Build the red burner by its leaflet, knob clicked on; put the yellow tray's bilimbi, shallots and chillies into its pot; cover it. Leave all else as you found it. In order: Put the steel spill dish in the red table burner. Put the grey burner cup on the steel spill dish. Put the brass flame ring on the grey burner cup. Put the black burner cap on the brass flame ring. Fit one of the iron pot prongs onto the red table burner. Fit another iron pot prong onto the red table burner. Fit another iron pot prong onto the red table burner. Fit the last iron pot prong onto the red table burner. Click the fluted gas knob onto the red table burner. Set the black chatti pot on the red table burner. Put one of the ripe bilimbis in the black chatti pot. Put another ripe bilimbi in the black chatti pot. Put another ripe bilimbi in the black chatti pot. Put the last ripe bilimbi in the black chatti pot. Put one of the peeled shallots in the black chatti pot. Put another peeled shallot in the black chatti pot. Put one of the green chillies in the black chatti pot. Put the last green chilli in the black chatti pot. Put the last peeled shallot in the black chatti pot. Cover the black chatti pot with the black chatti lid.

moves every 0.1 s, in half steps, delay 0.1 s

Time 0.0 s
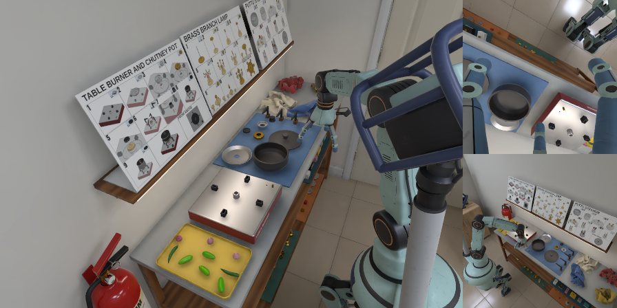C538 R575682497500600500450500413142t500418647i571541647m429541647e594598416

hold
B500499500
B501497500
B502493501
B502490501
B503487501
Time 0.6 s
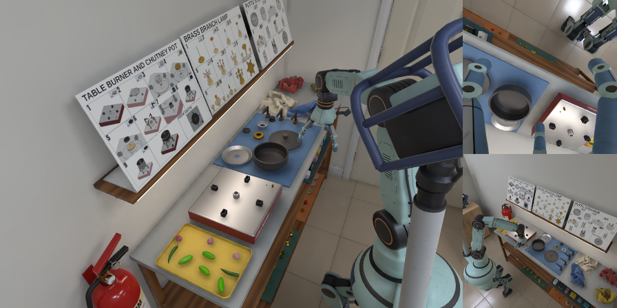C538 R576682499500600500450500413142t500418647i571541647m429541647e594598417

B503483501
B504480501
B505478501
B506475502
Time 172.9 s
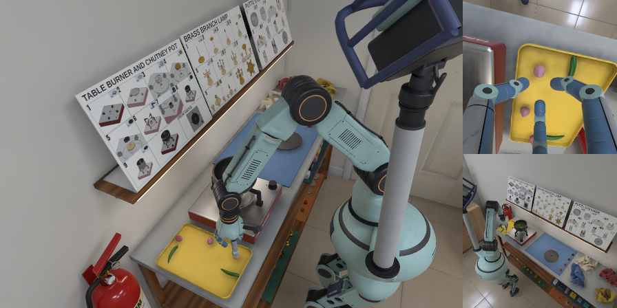C538 R485723403500600500429500430036t500474647i522513646m478513647e539594419

hold
hold
R500500500
R504510501502508500500
R512530500502524500500
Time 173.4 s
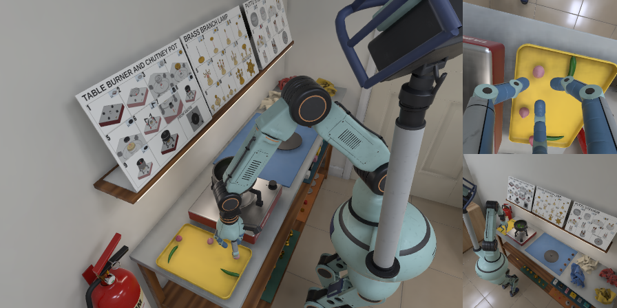C538 R485723403500600499428499431036t500474647i522513646m478513647e539594419

R514544501502528500500
R510550502500518498500
R504546501500508500500
R502534500
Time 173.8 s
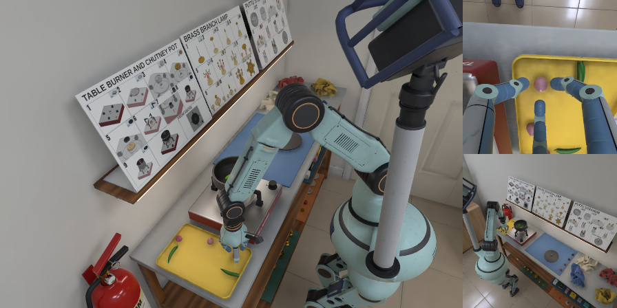C538 R488733403501600500418501443036t500474647i522513646m478513647e535598418

R502520498500500500500t500512500i490494500m510494500
R500508500t500503499i496498499m504498499
Rt500504500i497498500m503498500
Rt500503500i499500500m501499500
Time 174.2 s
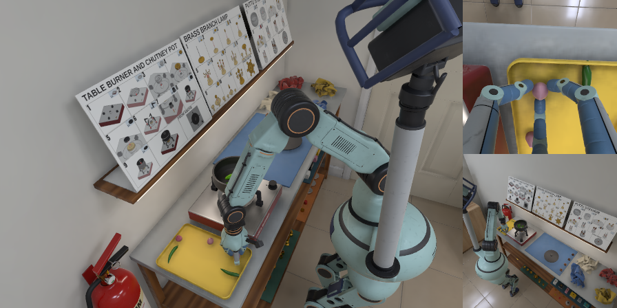C538 R488736403500600501418500443025t500480646i517510646m483510646e533601417

Rt500506499i494496498m506496498
Rt500509496i489493495m511493495
Rt500511495i486491493m514492493
Ri487492493
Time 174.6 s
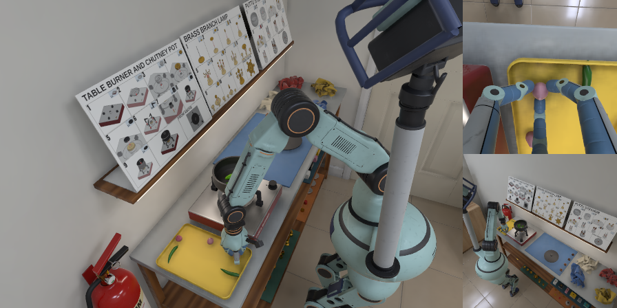C538 R488736403500600500418500443021t500482646i516509646m484509646e533601417

hold
hold
R500472500
R500444500
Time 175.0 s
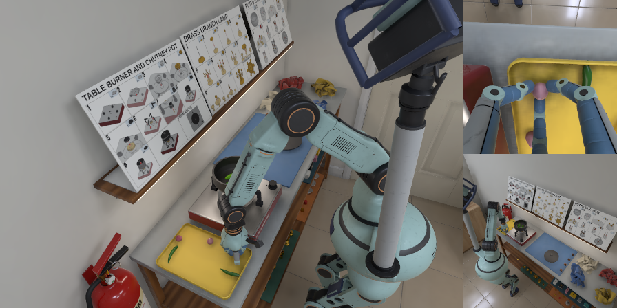C538 R488736403500600501418501443020t500483646i516509646m484509646e533601417

R501422504
R500412508500498500500
R502402521500494498500
R503402535502492498500
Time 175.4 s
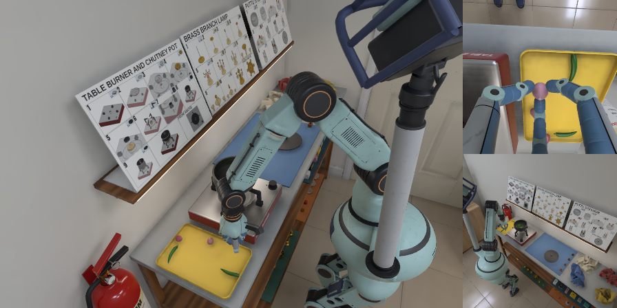C538 R488718405500600500419500442020t500483646i516509646m484509646e542592419

R505404546502490498500
R506404552503486496500
R505406556505486497500
R505410556505486497500
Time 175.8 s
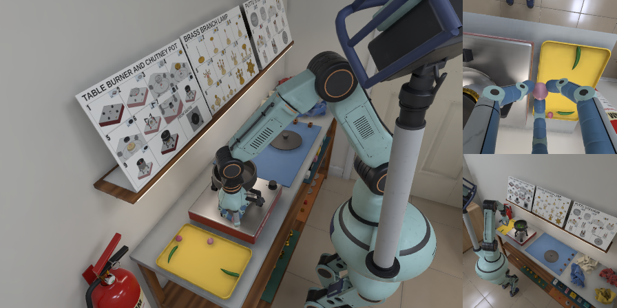C538 R489696415501600502424502435020t500483646i516509646m485509646e555582425

R508414563503486496500
R508426571503484495500
R509452588505478495500
R510480600507476495500
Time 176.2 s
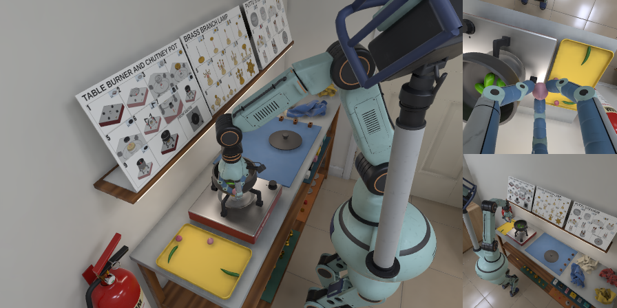C538 R491679430502600504433505426020t500483646i516509646m485509646e565576430

R511496606507474493500
R512500609506474493500
R513506607505474495500
R512518599505476495500
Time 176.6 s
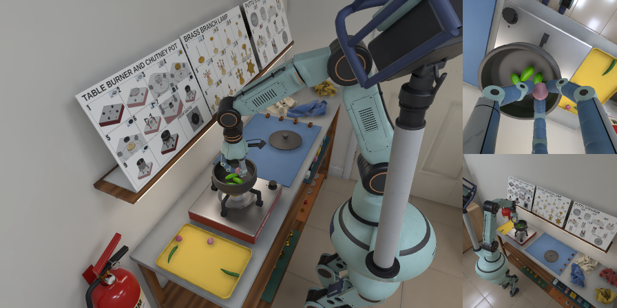C538 R494678453505600509449510415020t500483646i516509646m485509646e567576435

R507546565505484497500
R501570527
R499570504502498498500
R500552500t500507497i490494495m510495495
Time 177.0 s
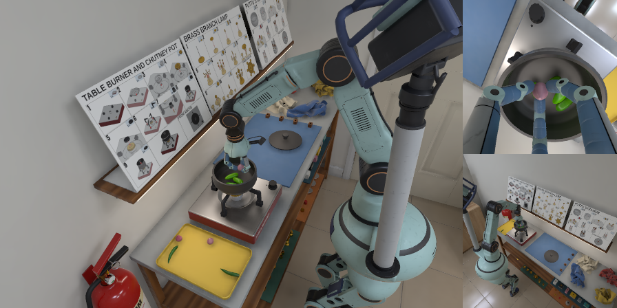C538 R495688465506599511457513410020t500483646i516509646m485509646e562579440

R500528500t500502499i497498499m503498499
Rt500499500i501501500m499501500
Rt500497500i503502500m497502500
Rt500496500i503502500m497502500
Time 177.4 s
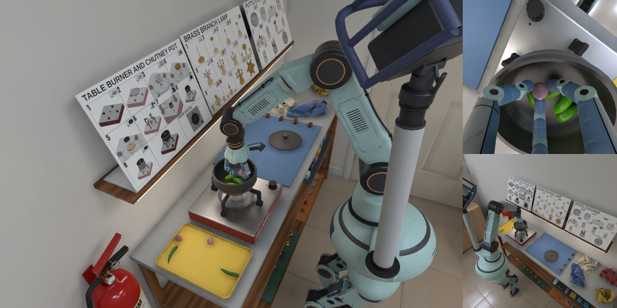C538 R495694465506599511458513410023t500481646i517510647m483509646e559581440

hold
Rm498501500
Rt500499500
Rt500499500i501500500m499501500
Rt500499500
hold
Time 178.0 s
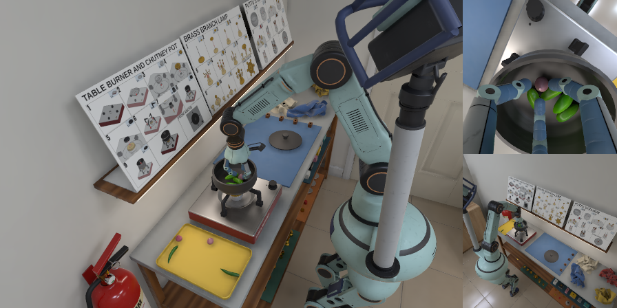C538 R495694465506599512458513410031t500477646i520511647m480512646e559581440

hold
R500476500
R500452498
R495438493500504502500
R487438485500512502500t500499500i501501500m499501500
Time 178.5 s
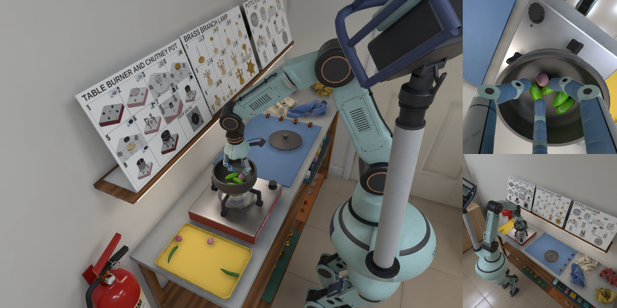C538 R495687465506599512457513411031t500477646i521511647m480512646e562579440

R470458459499528504500
R450482433498544508500t500498500i502501500m498501500
R441496420496554507500
R439500418494558507500t500498500i501501500m498501500
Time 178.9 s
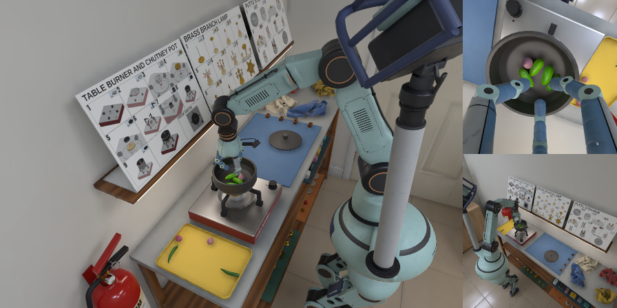C538 R487679454505599509436510424034t500475646i522512647m479513646e562578437

R441506420494556509500i501501500
R448516426496552507500
R459548441497540505500
R468578457497530505500
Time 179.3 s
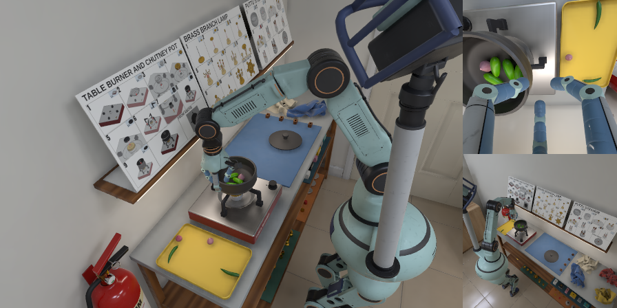C538 R475682437503600505411505456037t500474646i523513647m477513646e554583433

R474592466495524503500
R478592469495524503500
R476592467497524504500
R476590467497522504500
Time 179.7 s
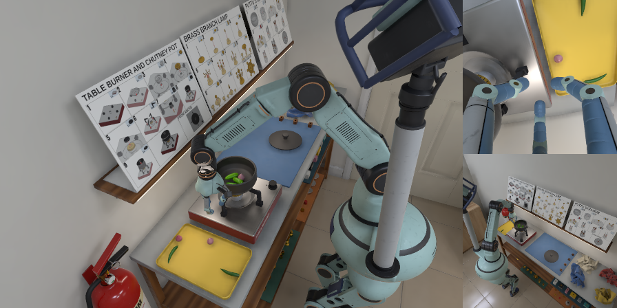C538 R469701429502600502403502474037t500474646i523513647m477513646e542591430

R478588469497520504500
R479582471497520504500
R486560479497516504500
R493536486500510502500
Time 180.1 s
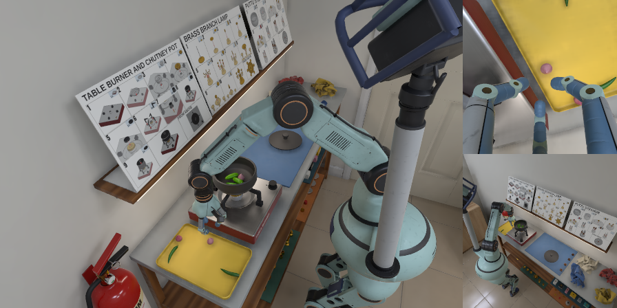C538 R465720422501600501401501489037t500474646i523513647m477513646e532601428

R497514495
R498504500
hold
hold
R499522494498500500500
